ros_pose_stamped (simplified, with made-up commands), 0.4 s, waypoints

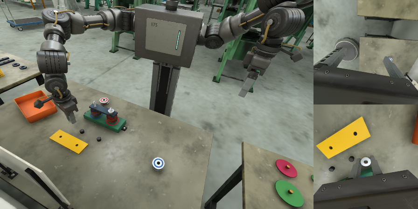R 611 -295 59, -1 0 -100, -37 -93 0, 27. L 440 390 338, 0 0 -100, 96 -28 0, 110. Base. Camera 984 183 612, -74 -15 -65, -28 95 10
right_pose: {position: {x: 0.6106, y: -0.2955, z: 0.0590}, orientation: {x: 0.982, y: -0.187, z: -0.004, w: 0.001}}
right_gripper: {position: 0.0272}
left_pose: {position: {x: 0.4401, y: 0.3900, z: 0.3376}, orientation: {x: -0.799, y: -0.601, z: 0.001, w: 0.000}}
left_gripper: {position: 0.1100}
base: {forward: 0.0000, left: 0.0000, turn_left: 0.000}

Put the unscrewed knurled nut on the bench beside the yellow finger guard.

right_pose: {position: {x: 0.6167, y: -0.3014, z: 0.0209}, orientation: {x: 0.932, y: -0.361, z: 0.000, w: 0.000}}
right_gripper: {position: 0.0000}
left_pose: {position: {x: 0.4399, y: 0.3899, z: 0.3377}, orientation: {x: -0.799, y: -0.601, z: 0.001, w: 0.000}}
base: {forward: -0.0001, left: 0.0000, turn_left: 0.000}
